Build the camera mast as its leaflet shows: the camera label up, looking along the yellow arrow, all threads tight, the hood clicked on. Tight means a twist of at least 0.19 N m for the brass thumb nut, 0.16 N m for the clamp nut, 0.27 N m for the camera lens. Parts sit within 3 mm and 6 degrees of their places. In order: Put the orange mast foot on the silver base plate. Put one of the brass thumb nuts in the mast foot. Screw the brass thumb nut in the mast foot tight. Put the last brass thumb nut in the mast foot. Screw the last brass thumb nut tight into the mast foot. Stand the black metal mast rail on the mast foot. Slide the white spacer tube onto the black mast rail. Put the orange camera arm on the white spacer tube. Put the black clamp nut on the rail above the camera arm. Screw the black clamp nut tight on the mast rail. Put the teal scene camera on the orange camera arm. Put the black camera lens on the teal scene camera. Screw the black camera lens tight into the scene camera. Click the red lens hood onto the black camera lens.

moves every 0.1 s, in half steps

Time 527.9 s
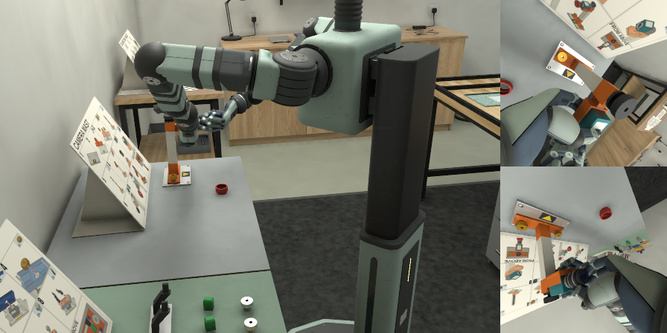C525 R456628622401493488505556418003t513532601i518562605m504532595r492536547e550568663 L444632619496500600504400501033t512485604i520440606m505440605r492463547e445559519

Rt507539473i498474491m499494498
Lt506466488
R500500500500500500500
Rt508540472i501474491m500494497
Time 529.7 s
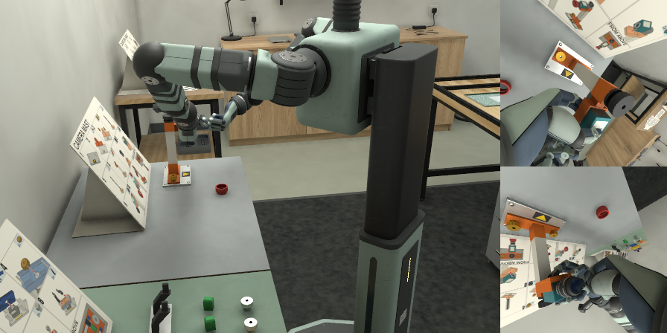C525 R456629620401494487508554416000t511565587i515541601m503525598r492536547e550569663 L443631619496500600504400500033t514486604i520440606m504440606r492463547e445559519

Rt501507495i505486493m496493496
Rt500507494m495493495
Rt499506495m495495496
Rt495494504i510497499m499508505r500499503 Li498520494
Rt494470514i510510504m500529514r500497505 Lt502465488
Rt492455516i510520505m498536513r500499505
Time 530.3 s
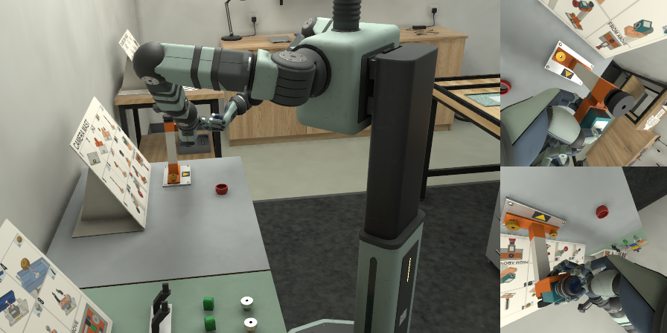C525 R456629620401494487508554416000t511558591i524545604m503536606r492534550e550569663 L443631619496500600504400500033t513486604i521440606m504440606r492463547e445559519

Rt493459515i504522504m496530509r500499504
Rt492463509i499517501m498522504r500500505
Rt501474502i498506499m499512500 Lm500518492
Rt504488501m501506499
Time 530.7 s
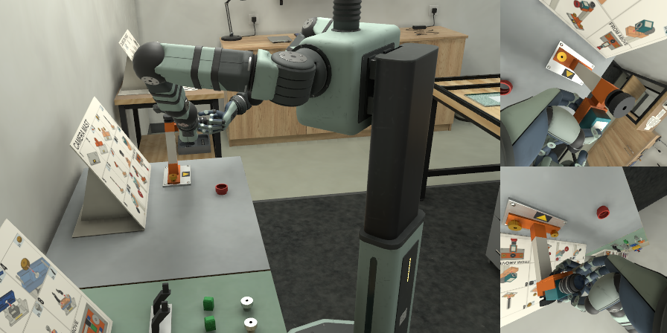C525 R456629620401494487507555417036t505516603i525564606m500563611r492534555e550569663 L444632619496500600504400500033t513486604i521440606m505440606r492463547e445559519

Rt505497501i498499500m502503498
Ri498499501m502499497
Rt503503500i497499500m502499496
Rt502501500m502499497
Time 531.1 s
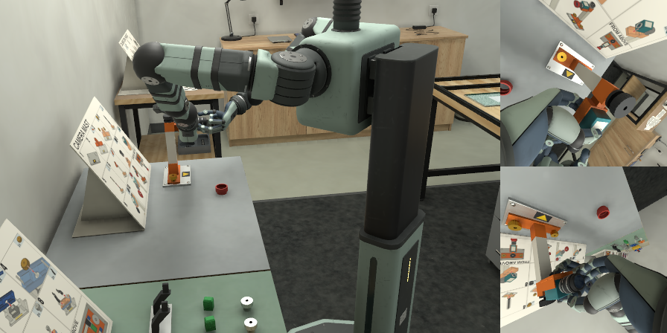C525 R456629620401494487507555417035t509516604i522563606m503563607r492534556e550569663 L444632619496500600504400500033t513486604i521440606m505440606r492463547e445559519

hold
Rt501500500
Rt501500500m501500499
Rt501500500i499501500
Rt501500500
hold
Rt501500501
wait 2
Rt501500500
R502498500t501499500
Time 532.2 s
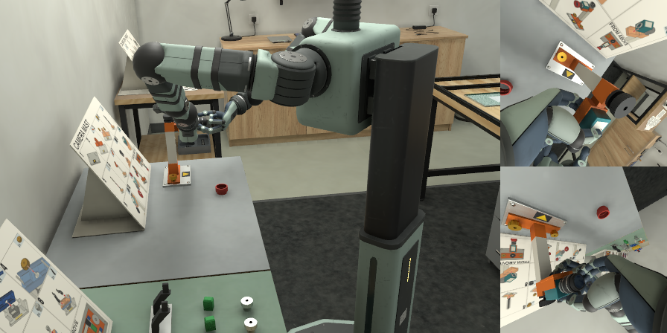C525 R456629620401494487507555417035t512516605i520563605m505563606r492534556e550569663 L444632619496500600504400500033t513486604i521440606m505440605r492463547e445559519

R501506508504502500500i500501500m501501500
R500512516510504501500
R499510512535506504500
R500502504561504507500
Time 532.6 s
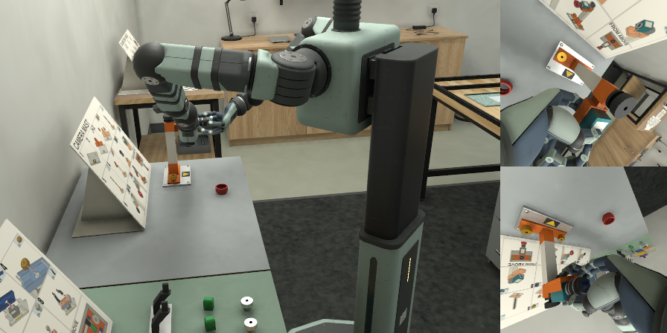C525 R456631623401494489504565424037t513515605i520564605m506564606r492534556e549567663 L444632619496500600504400500033t513486604i521441606m505441605r492463547e445559519

R502496500573504507500
R502496498573504507500
R502498500551504504500
R502498500522502501500
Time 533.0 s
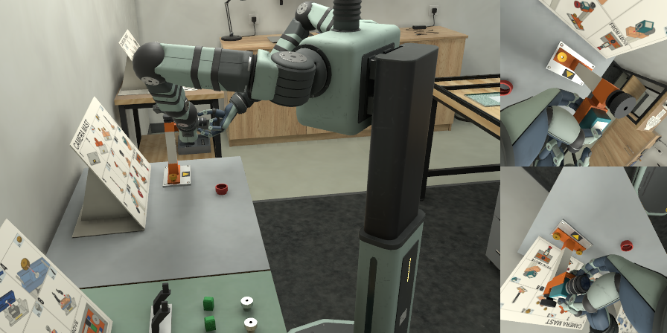C525 R455631623401494488499593463037t513515605i520564605m506564606r492534556e544555658 L444632618496500600504400500033t513486604i521440606m505441605r492463547e445559519

R504498502506500501500
R504498500502500502500
hold
hold
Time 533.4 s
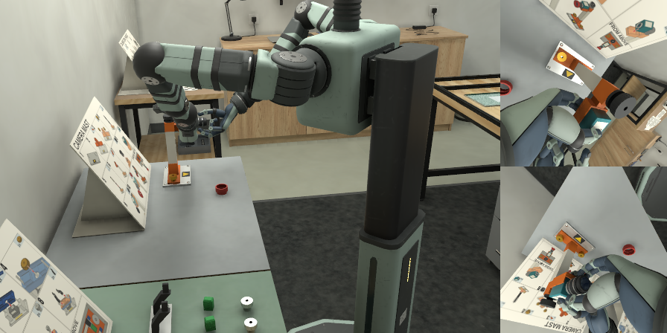C525 R456631623401494488498594466037t513515605i520564605m506564606r492534556e543555658 L444632619496500600504400500033t513486604i521441606m505441605r492463547e445559519

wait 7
Lt504465488
hold
R502500500
R502500502
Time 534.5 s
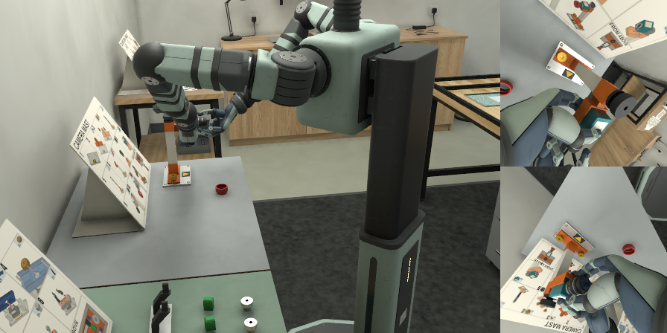C525 R456631623401494489498594466037t513515605i520564605m506564606r492534556e543555658 L444632619496500600504400500033t513486604i521441606m505441605r492463547e445559519

hold
hold
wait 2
Rt500504500i500496500m500496500
Rt500506500i500495500m500494500
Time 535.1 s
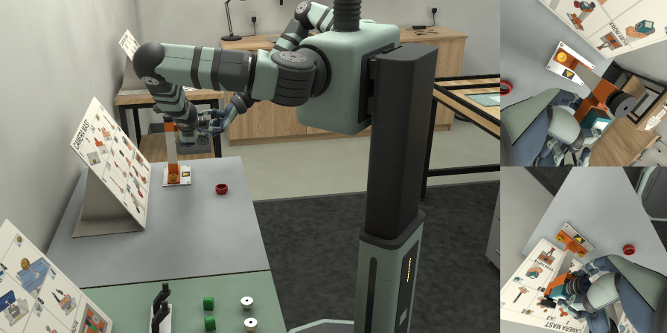C525 R456631623401494488498594466034t513516605i520562605m506563606r492534556e544555658 L444632619496500600504400500033t513486604i521441606m505441605r492463547e445559519

Ri500495500
Rt500505500i500495500m500494500
Rt500505500i500495500m500494500
Rt500500499i500495500m500494500
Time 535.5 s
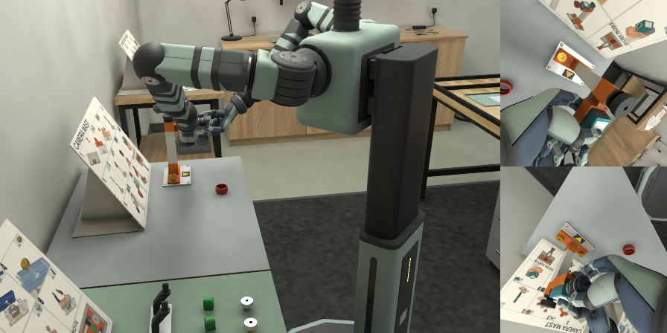C525 R456631623401494488498594466024t513520605i520557606m506557606r492534556e544555658 L444632619496500600504400500033t513486604i521441606m505441605r492463547e445559519

Ri500494500m500499499
Rt500512497i499496499m499494497r500500499 Lm499517493
Rt503532488i498488495m499486493r500500498
Rt506545476i497480491m499478489
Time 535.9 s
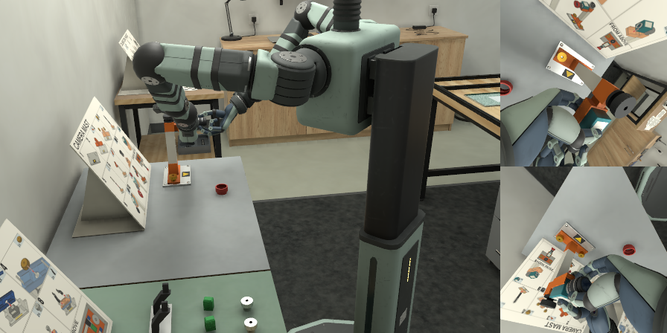C525 R456631623401494489498594466020t513522604i520554605m505556605r492534555e543555658 L444632619496500600504400500033t513486604i521441606m505441605r492463547e445559519

R504500500t506543477m499478489r500500498
R504500500502502498500t506542476i496480491m500477488r500500498
R506500499496500496500t508543473i494480491m502474486r500500498
R504500498486500498500t509544471i494479490m501473485r500500498
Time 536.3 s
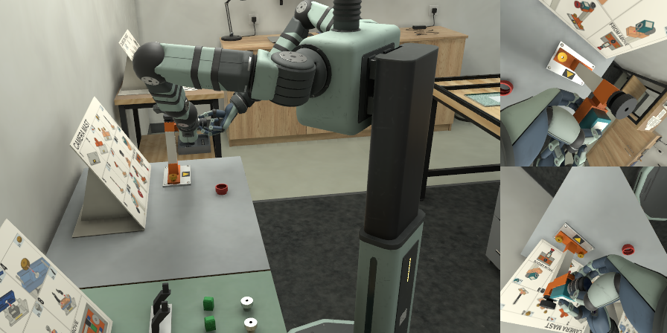C525 R456631623401495489500593464018t511524604i522552605m504557606r492534552e544555658 L444632618496500600504400501033t512486604i521441606m505440605r492463547e445559519

R504500498480500498500r500500498 Li497520493
R504500500478498499500r500500498
R504502500475498497500
R504500500475498497500t511544471m499472484r500500498
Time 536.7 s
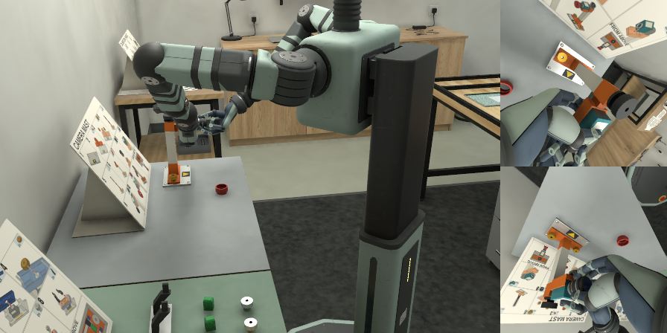C525 R456631623401495489502586449017t508524604i523550604m505557606r492534550e546558660 L444632619496501600504400501033t512486604i521441606m505441605r492463547e445559519

R504500498477498497500
R504500498478498499500
R504500498482500498500t515544470m498471483r500501498
R504500498490500499500 Lt504465487
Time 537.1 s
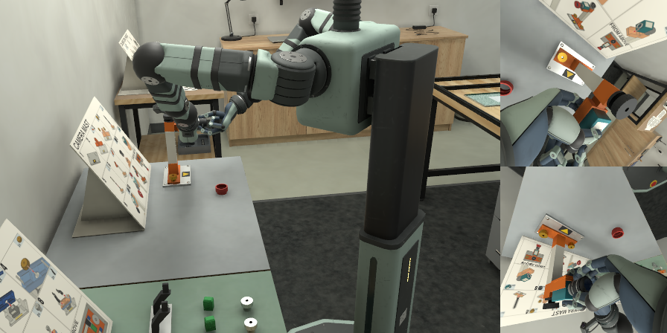C525 R456631623401496489503578438016t505525603i523549604m506558606r492535548e548561661 L444632619496501600504400501033t512486604i521441606m505441605r492463547e445559519

hold
Rt518544470r500501499
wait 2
R504498498492500499500t519545470i494481490
R504498498482500498500
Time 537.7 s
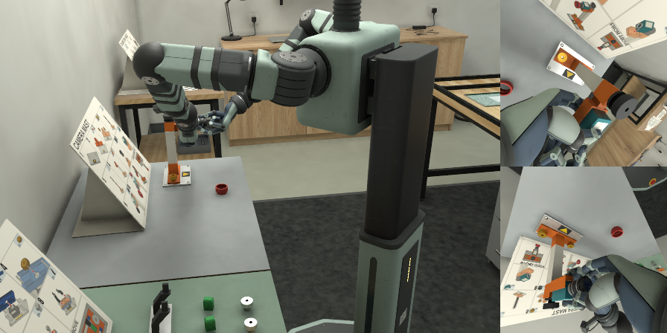C525 R456631623401496489504576436016t507525603i522549604m506558606r492536547e548562662 L444632618496501600504400501033t512486604i521441605m505441605r492463547e445559519

R504498496476498499500
R502492496476498501500t500529478i498484492m498479488 Lt502463487m500514494
R500488504486500502500t494513491i500485493m499487493 Li497518494m500514495
R501488506494502503500t493505499m499487493
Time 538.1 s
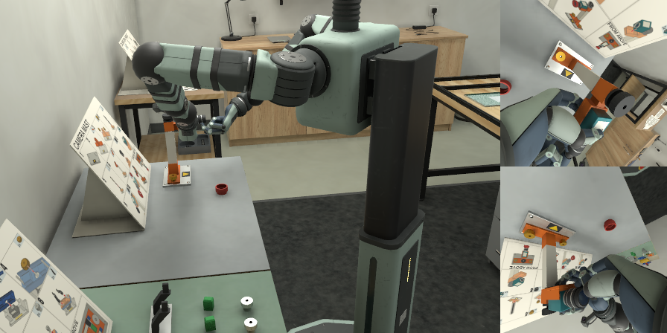C525 R456633622401497488507566425000t526558588i517538599m505542600r492536547e549566662 L443631619496500600504400500033t515487604i521442605m505443605r492463547e445558519

Rt493507497i499489495m499486492
Rt493509495i499489495m499484491 Lm500514494
Rt493510493i499488494m499484490 Lt501463487
R502498500500500500500 L504498500500500500500
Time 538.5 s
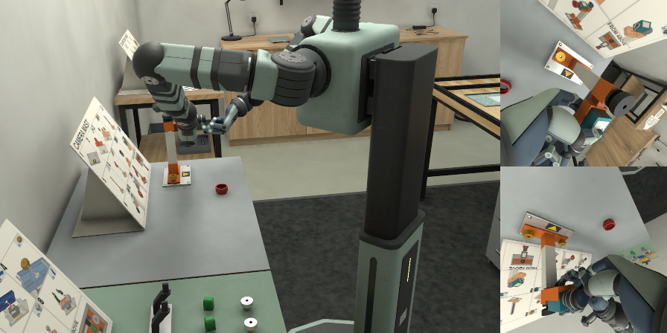C525 R457633622401497488507565424000t526557590i517539601m505540602r492536547e549567663 L443631619496500600504400500033t514487604i520442605m505442605r492463547e445558519

Rt494511492i498486492m499484489
Rt494510492i497486491m499486490 Lt501463487
Rt495510492i496487491m499488491
Rm499488491 Lt501463487
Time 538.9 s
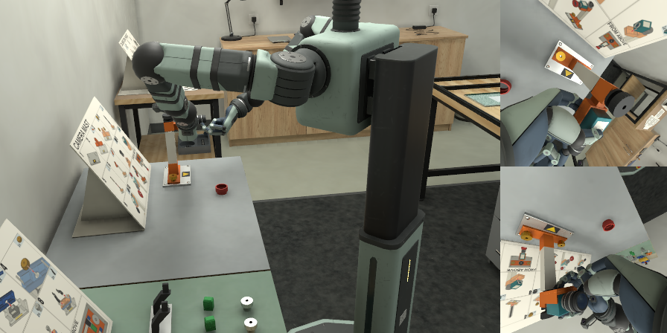C525 R457634621401498488508565424000t529557590i518538600m504536600r492536547e549567662 L443631619496500600504400500033t514487604i520441605m505442605r492463547e445558519

R503490506t494508495i495490494m499490493r500501499
R504498500500500500500t492503500i496494496m499492495r500501498
Rt490498504i494499498m500495497
Rt488494507i494504500m500499500r500501498 Lt501463487
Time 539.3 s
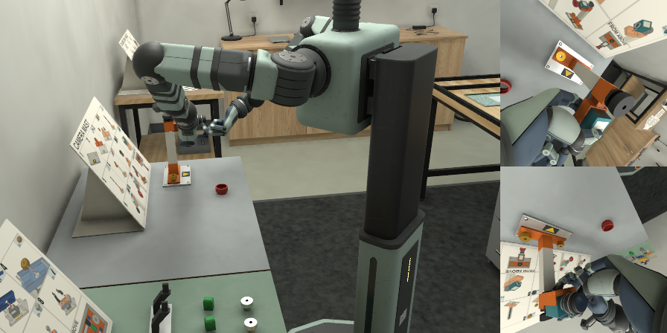C525 R457634621401498488508565424000t529555592i517537599m504535600r492537545e549567662 L443631619496500600504400500033t514487604i520441605m505442605r492463547e445558519

Rt488488510i495507501m500504502
Rt492479512i499508502m501506503
Rt494479511i499509503m501506503r500500501
Rr500499503 Lt501463487
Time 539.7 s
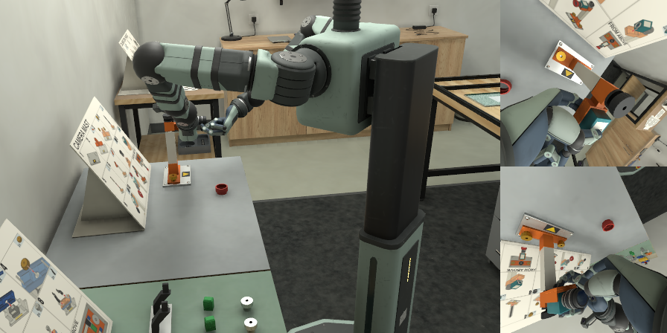C525 R457634622401498488508565424000t524543602i515542600m505542604r492537545e549567662 L444631619496500600504400500033t512487604i520441605m505441605r492463547e445559519

Rr500499504 Lm499516494
Rt497490503i498505501m500501500r500499504 Lt502464487
Rt497487502i498510502m501507501r500499504
Rt496480501i498518502m501515500r500498506
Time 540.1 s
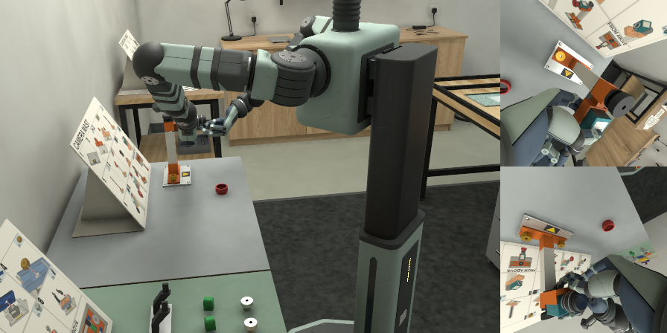C525 R457634622401498488508565424003t522533606i515548602m505548605r492535550e549567662 L443631619496500600504400500033t513487604i520441605m504442605r492463547e445558519

Rt495479501i499521502m501517501r500498506
Rt493481500m501512500r500499504 Lm500515494
Rt491486498r500500502 Lt501464487
Rt490491496
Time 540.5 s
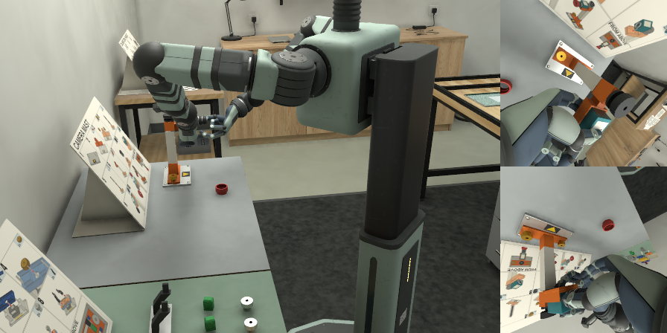C525 R457634622401497488507565424040t516512605i515564603m505565606r492534555e549567662 L444631619496500600504400500033t513487604i520441605m505441605r492463547e445559519

Rt491496496 Lt501464487
Rt493499497
Rt495502498 Lt502464488
Rt497504499
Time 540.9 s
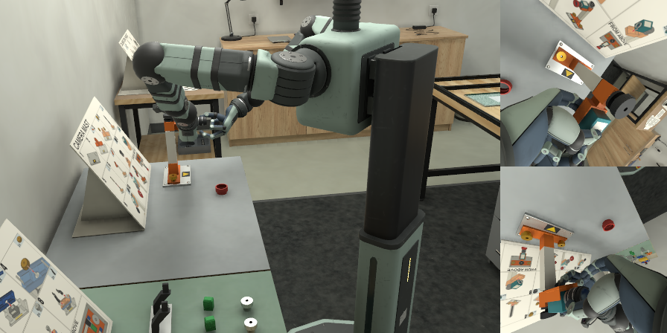C525 R457634622401498488508565424044t510509602i515565603m505565606r492534555e549567662 L444631619496500600504400500033t512486604i520441605m505441605r492463547e445559519

Rt498506500
Rt498506501
Rt499507501
Rt499508501
Rt500508500
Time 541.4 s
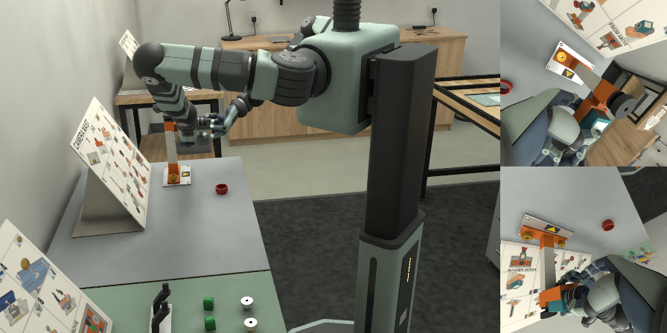C525 R457634622401498488507565424040t510512604i515565603m505565606r492534555e549567662 L443631619496500600504400500033t511486604i520441605m505441605r492463547e445559519

Rt500508500
Rt501508500
Rt501508500 Lt503465488
Rt501508500 Lm500517493
Rt501509500
hold
Rt501509499
Rt501508499
hold
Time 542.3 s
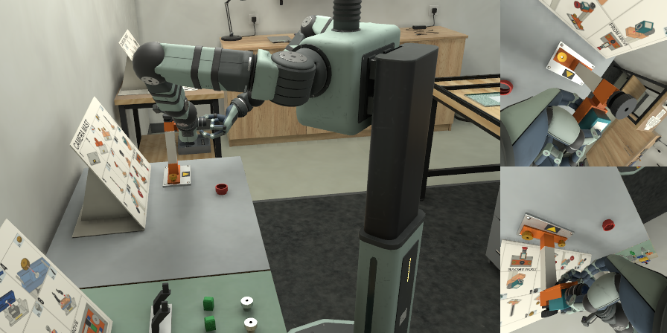C525 R457633622401497488507565424037t513515605i515565603m505565606r492534555e549567662 L443632619496500600504400500033t511486604i520441605m506440605r492463547e445559519

Rt501508499
hold
Lt504465488
R506498499500500500500t501508498
R510494503500500502500
R517494504
R523496503500500502500t499505499
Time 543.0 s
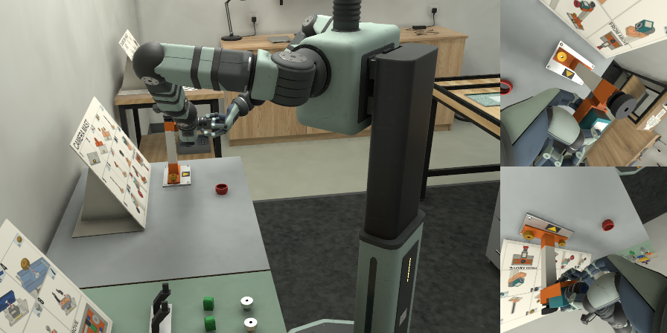C525 R458633623401496488506565424034t514519604i515565603m505565606r492534555e551566663 L444631619496500600504400500033t512486604i520441605m506440605r492463547e445559519

R523494505500502504500 L500494502
R521488508500502504500t498502500
R515486506500500504500
Rt499497500
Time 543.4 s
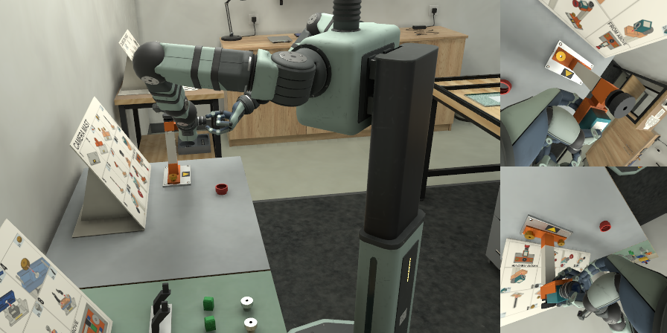C525 R462631624401494489504565424031t513521604i515565603m505565606r492534555e554565665 L443631619496500600504400500033t512486604i520441605m506441605r492463547e445559519

Rt500495501
R502498500t500495501
hold
Rt500498500
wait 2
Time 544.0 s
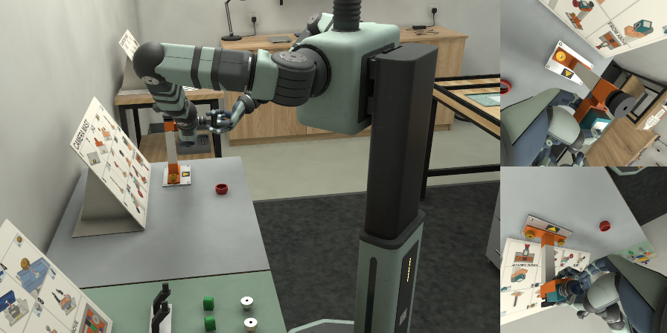C525 R462630625401494489504565424037t512516604i515565603m505565606r492534555e555565665 L443631619496500600504400500033t512486604i520441605m506441605r492463547e445559519

Lt504465488
hold
hold
R489502493
R479506490498500498500
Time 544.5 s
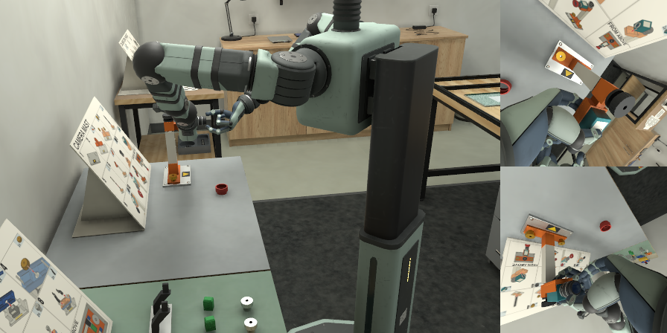C525 R461631624401494489504565424037t512515604i515565603m505565606r492534555e554566665 L444631619496500600504400500033t513486604i520441605m506441605r492463547e445559519

R477504491
R481498494
R487496495
R494498499
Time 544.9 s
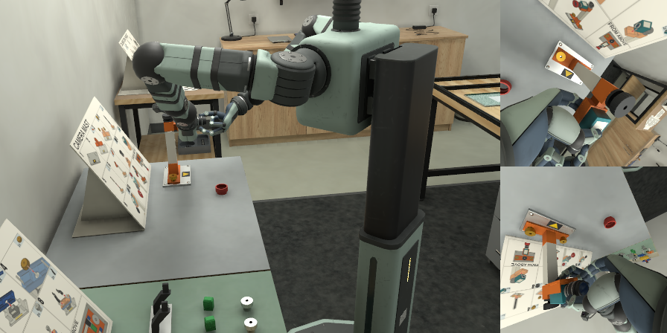C525 R456631623401494489505564424037t512515604i515565603m505565606r492534555e550567663 L443631619496500600504400500033t513486604i520441605m506441605r492463547e445559519

hold
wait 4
Rt500499500i500505500m500499499
R502498498502500500500i498503500
R502498500508500499500
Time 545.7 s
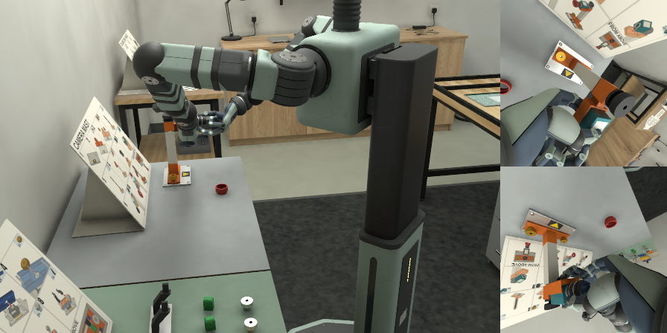C525 R456631623401495489505565424039t512515604i515566603m505566605r492534555e550567663 L443631619496500600504400500033t513486604i520441605m506441605r492463547e445559519

R504496500530502502500
R504496500551504506500
R502496498561504507500 Lm499517494
R502498498559502505500
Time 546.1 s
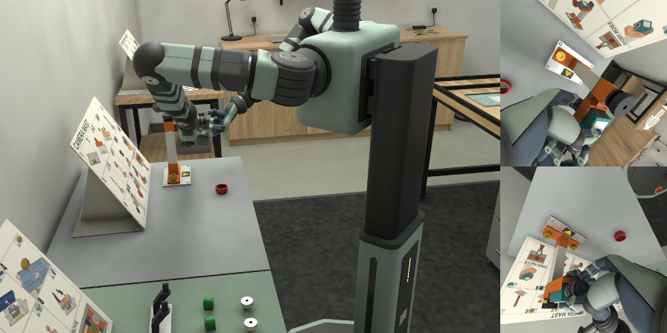C525 R456631623401495489501586449039t512514604i514566603m504566605r492534555e546559660 L443631619496500600504400500033t513486604i520441605m506441605r492463547e445559519

R502498500539502503500
R502498500518502502500
hold
R504498500502500500500 Lm499517493
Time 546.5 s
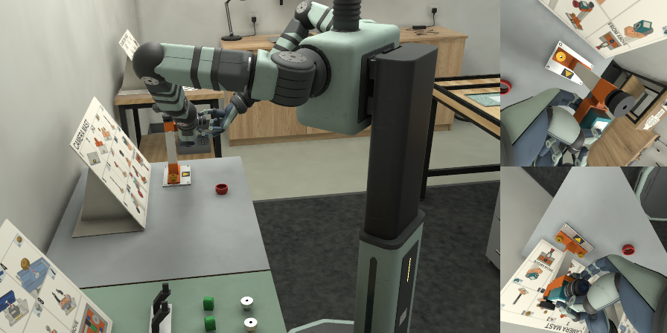C525 R456631623401495489499594466039t512514604i514566603m504566605r492534555e544555658 L443631619496500600504400500033t513486604i520441605m505441605r492463547e445559519

hold
hold
R502498500
hold
Lt503465487
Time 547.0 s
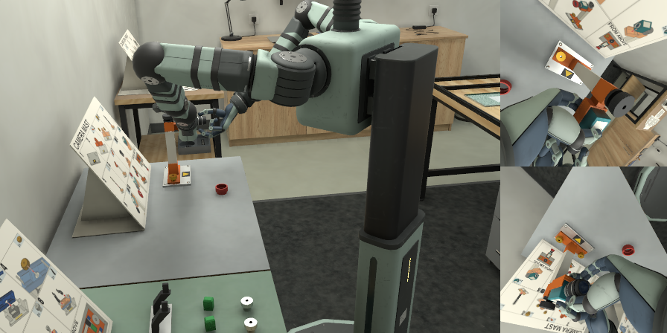C525 R456631623401495489499594466039t512514604i514566603m504566605r492534555e544555658 L443631619496500600504400500033t513486604i520440605m505441605r492463547e445559519

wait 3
L504498498
L504500498t502465488
L504502498
L504502498
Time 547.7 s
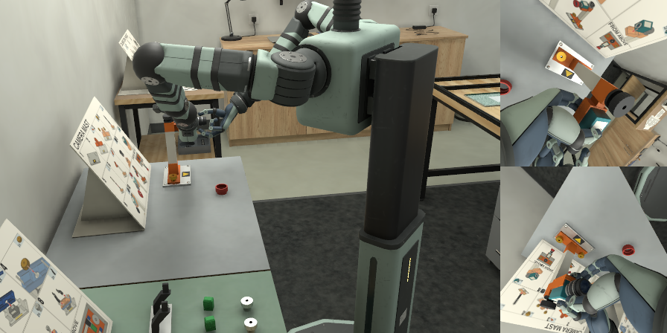C525 R456631623401495489499594466039t512514604i514566603m504566605r492534555e544555658 L444632619496500600504400500033t512486604i520440605m505441605r492463547e445559519

hold
Li498519494
hold
hold
hold
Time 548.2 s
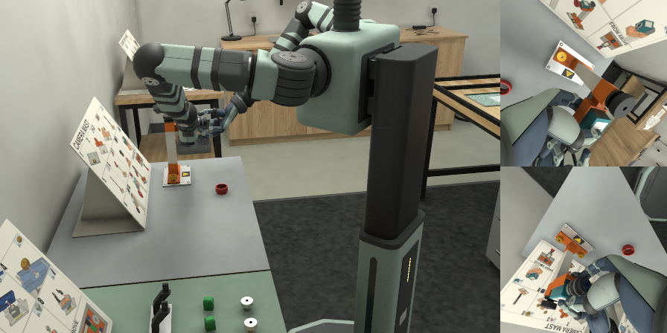C525 R456631623401495489499594466039t512514604i514566603m504566605r492534555e544555658 L444632619496500600504400500033t512486604i520441605m505441605r492463547e445559519

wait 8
Rt500501500i500505500m501499500
Rt500505500i500501500m501496500
Rm501495500
Rt500505500
Rt500504500m501495500 Lt504465487
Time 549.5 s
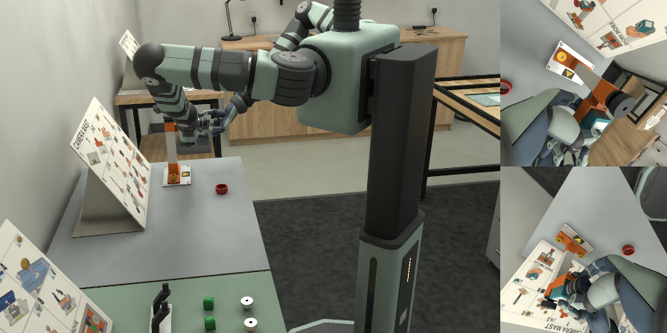C525 R456631623401495489499594466034t512519604i515566603m504563605r492534555e544555658 L444632619496500600504400500033t512486604i520441605m505441605r492463547e445559519

Rt500504500i500501500m501495500
Rm501495500
Rt500498500m501494500
Ri499500500m501494500 Lt504465488
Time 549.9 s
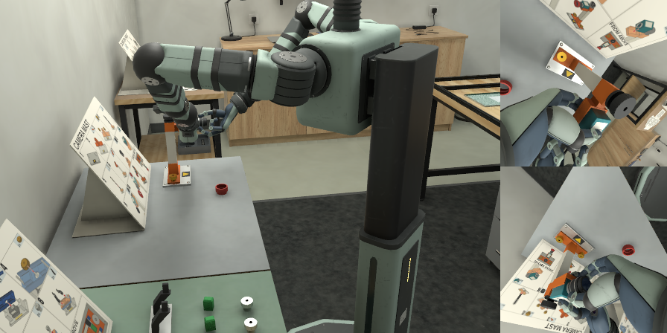C525 R456631623401495489499594466029t512520605i515566603m505558606r492534555e544555658 L444632619496500600504400500033t512486604i521441605m505441605r492463547e445559519

Ri500499500m500494499
Ri501499500m500499499
Rt501506499i501501501m500496498
Rt502521495i501494500m500490496r500500498 L502498498
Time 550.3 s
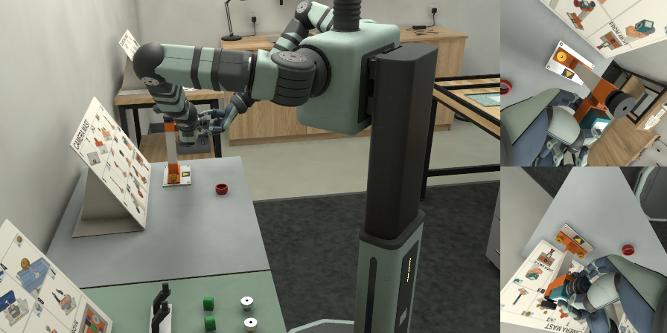C525 R456631623401495489499594466030t512518604i516565603m505556605r492534555e544555658 L444632619496500600504400500033t512486604i521441605m505441605r492463547e445559519

Rt503525492i501491499m500487495
Ri501491499r500500497
Rt502522492i501493499m499484493
R504500500t502526490i500493499m499481492r500500498 L502498500500500500500
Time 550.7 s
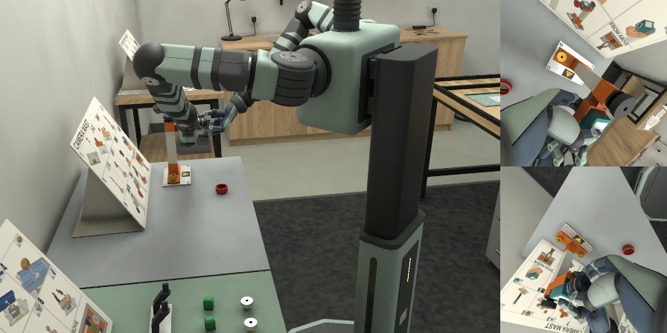C525 R456631623401495489499594466022t513523604i518558603m505556606r492534552e544555658 L444632619496500600504400500033t512486604i521441605m505441605r492463547e445559519

R504500500492500501500t503531486i500491498m499478490r500500498
R504498500484500500500t504535482i500488497m500476488r500500498 L502496498
R504498500478500499500t505539478i500486496m499474486r500500498
R504498500475498497500t507542474i500484495m499472484r500500498
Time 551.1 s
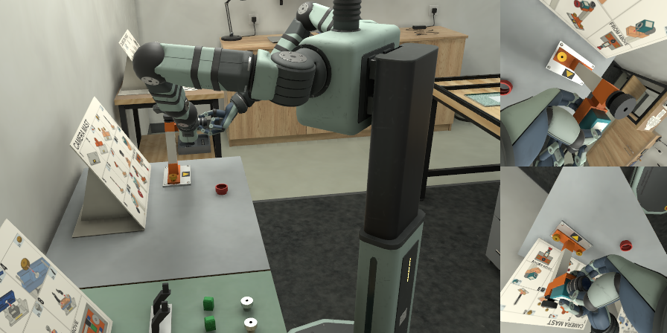C525 R456631623401495490500590457020t511524604i518557603m504556606r492534550e546557659 L444632619496500600504400500033t512486604i521441605m505441605r492463547e445559519

R504498500475498497500t508543473i499484495m500471483r500500498
R504498500478498499500r500501498 Lt505465488
R504500498482500500500
R504500500488500499500
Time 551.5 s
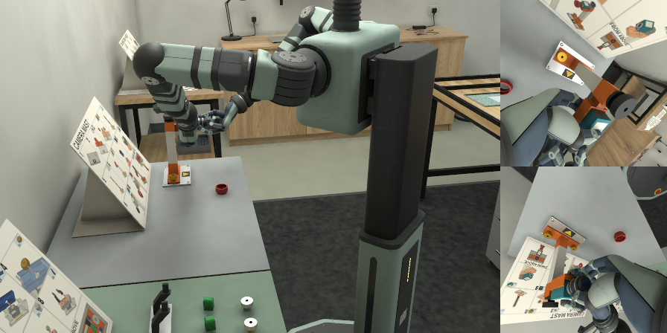C525 R456631623401495489502583444019t509524604i519555604m505557606r492535548e547560661 L444632619496500600504400501033t512486604i521441605m505440605r492463547e445559519

R504498500492500499500
R504498498492500499500t513543473r500501499
R504498498490500501500
R504498498492498501500
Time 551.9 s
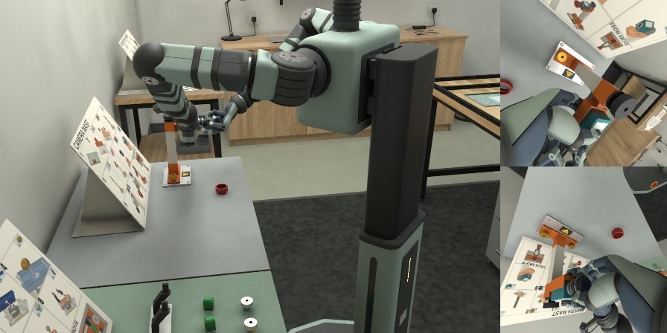C525 R456631623401495489503579439019t508524604i519555604m505557606r492536547e548561662 L444632619496500600504400501033t512486604i521441605m505441605r492463547e445559519

R504498500494500501500
R502498500500500500500 L502498498500500500500
Rt514543472i498485494
R504498498
